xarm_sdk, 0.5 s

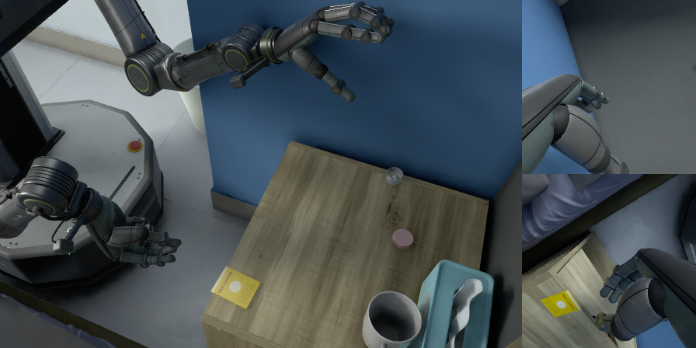R 571 -226 61, 86 39 -34, -32 -14 -94, 24, tips 18 35 148, 28 76 149, 8 77 149, -12 48 79, -26 46 71. L 816 65 350, 97 -16 -20, -21 0 -98, 114, tips 18 13 147, 25 -124 148, 5 -125 149, -15 -125 145, -33 -123 122. Camera 898 -552 842, -24 56 -79, 92 38 0
right.set_servo_cartesian([570.7, -226.3, 61.2, -110.2, 0.1, -65.8])
right.set_gripper_position(180)
right.move_thumb(18.1, 34.6, 148.2)
right.move_index(28.0, 76.4, 149.0)
right.move_middle(8.0, 76.6, 149.3)
right.move_ring(-12.1, 47.9, 78.5)
right.move_little(-25.8, 46.4, 71.0)
left.set_servo_cartesian([816.0, 64.9, 350.1, -101.7, -2.1, -99.2])
left.set_gripper_position(850)
left.move_thumb(17.9, 12.7, 147.0)
left.move_index(25.1, -124.1, 148.4)
left.move_middle(4.7, -124.6, 149.1)
left.move_ring(-14.9, -125.2, 144.7)
left.move_little(-33.4, -123.0, 122.4)

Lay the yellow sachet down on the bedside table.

right.set_servo_cartesian([570.8, -225.8, 62.8, -110.1, 0.2, -65.7])
right.set_gripper_position(182)
right.move_thumb(18.1, 34.7, 148.2)
right.move_index(28.0, 76.1, 149.0)
right.move_little(-25.4, 46.5, 71.1)
left.set_servo_cartesian([815.8, 64.9, 350.4, -101.7, -2.1, -99.2])
left.move_thumb(17.9, 12.6, 147.0)
left.move_middle(4.7, -124.5, 149.1)
